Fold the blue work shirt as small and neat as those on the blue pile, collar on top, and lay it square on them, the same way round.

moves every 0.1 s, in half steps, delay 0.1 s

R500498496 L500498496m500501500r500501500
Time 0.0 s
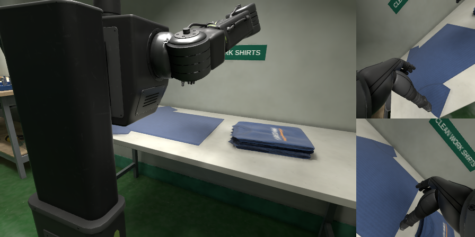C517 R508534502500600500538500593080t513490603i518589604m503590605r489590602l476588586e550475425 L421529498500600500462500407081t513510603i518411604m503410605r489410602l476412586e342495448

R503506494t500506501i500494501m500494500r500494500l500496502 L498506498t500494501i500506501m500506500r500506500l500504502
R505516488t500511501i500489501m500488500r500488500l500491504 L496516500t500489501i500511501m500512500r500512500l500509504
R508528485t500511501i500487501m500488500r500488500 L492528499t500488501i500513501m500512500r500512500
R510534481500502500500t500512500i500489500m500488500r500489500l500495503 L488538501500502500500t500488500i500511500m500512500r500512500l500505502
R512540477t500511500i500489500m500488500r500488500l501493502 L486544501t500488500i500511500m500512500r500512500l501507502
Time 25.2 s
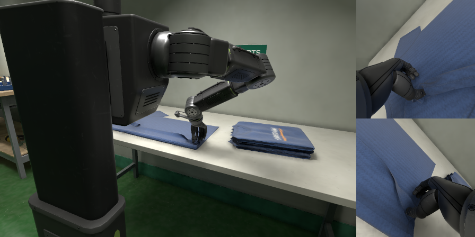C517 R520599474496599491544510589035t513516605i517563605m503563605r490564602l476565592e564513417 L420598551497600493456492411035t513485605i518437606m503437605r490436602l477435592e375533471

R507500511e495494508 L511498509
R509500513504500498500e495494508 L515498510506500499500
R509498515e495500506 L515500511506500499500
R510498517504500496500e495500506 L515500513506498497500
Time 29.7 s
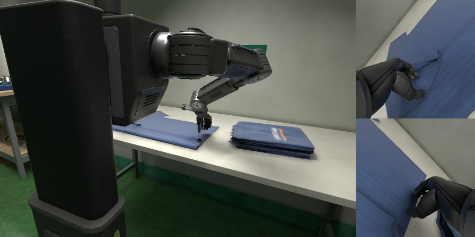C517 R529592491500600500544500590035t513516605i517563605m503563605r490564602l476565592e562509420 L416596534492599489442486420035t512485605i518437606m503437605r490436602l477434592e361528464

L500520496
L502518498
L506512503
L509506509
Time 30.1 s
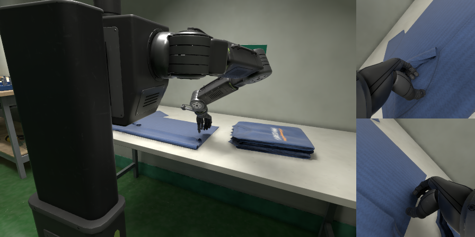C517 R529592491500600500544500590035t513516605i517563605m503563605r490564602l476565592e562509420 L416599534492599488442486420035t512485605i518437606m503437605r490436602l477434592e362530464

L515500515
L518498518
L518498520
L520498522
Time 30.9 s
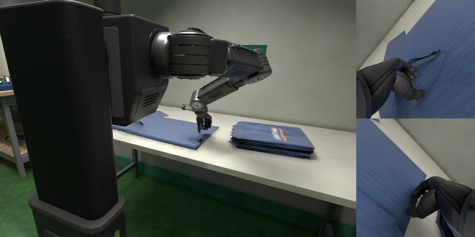C517 R529592491500600500544500590035t513516605i517563605m503563605r490564602l476565592e562509420 L422600541492599488442486420035t512485605i518437606m503437605r490436602l477434592e371532469

L527498531
L529498533
L531498533
L531498535
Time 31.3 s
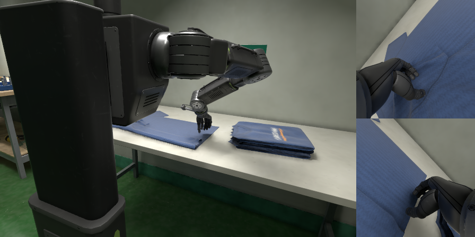C517 R529592491500600500544500590035t513516605i517563605m503563605r490564602l476565592e562509420 L427600547492599488442486420035t512485605i518437606m503437605r490436602l477434592e378534472

L531498535
L531498535
L531498533
L531498533
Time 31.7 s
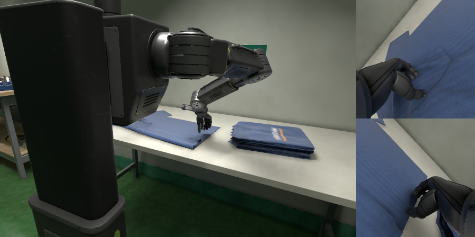C517 R529592491500600500544500590035t513516605i517563605m503563605r490564602l476565592e562509420 L431600553492599488442486420035t512485605i518437606m503437605r490436602l477434592e388534476

L527498531
L525498529m500499500
L520494522506500499500i500499500
L518488518509498495500i500498499
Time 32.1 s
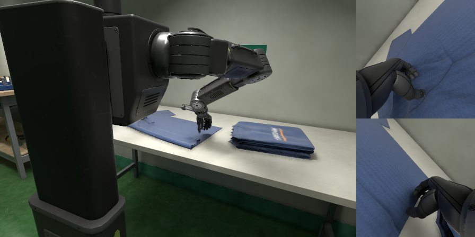C517 R529592491500600500544500590035t513516605i517563605m503563605r490564602l476565592e562509420 L436600558492599489442486420035t512485605i518438606m503437605r490436602l477434592e398533478

L513480515511498493500
L511472513513496493500i500499500
L509464511513496493500
L507462507511496493500i500501501
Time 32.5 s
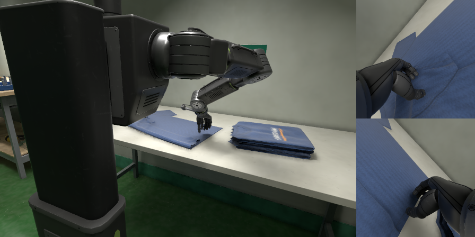C517 R529592491500600500544500590035t513516605i517563605m503563605r490564602l476565592e562509420 L438596561496600495443493418036t512485605i518436605m503436605r490436602l477434592e397533479

L506462505509498493500i500501500e482488502
L504466502509498493500e482488502
L504476500
L502486498
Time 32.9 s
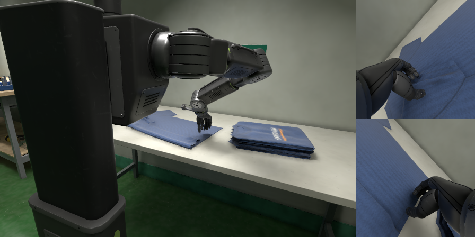C517 R529592491500600500544500590035t513516605i517563605m503563605r490564602l476565592e562509420 L439591563500600500444499417036t512485605i518437605m503436605r490436602l477434592e393531478

hold
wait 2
R498498496
R499498492 B503501500
R499498486 B506502500
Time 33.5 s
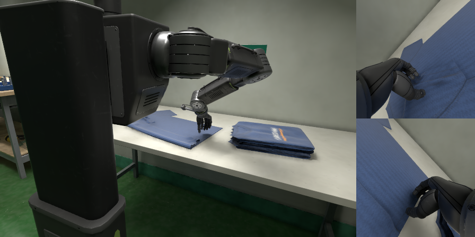C517 R529592491500600500544500590035t513516605i517563605m503563605r490564602l476565592e562509421 L439590563500600500444500417036t512485605i518437605m503436605r490436602l477434592e393531479

R500500480 B508502500
R498502476 B510503500
R497500466 B512504500
R496498461 B514504500
